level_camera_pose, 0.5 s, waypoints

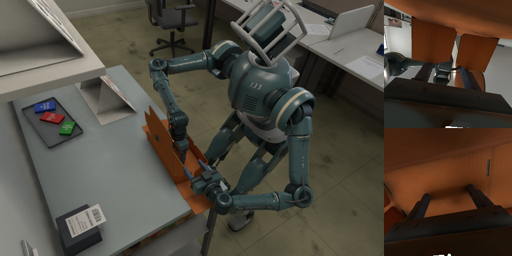R -4 968 822, -2 100 -1, -51 0 86, 90. L 64 903 711, -52 7 85, -86 -2 -52, 62. Base. Camera 983, 5 70 72, 100 -7 0
R499742455498600499449500586090 L516726428448507585414498448062 B500500500

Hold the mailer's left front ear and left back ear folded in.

R500745456499600500448500586090 L516731428449510585414500448055
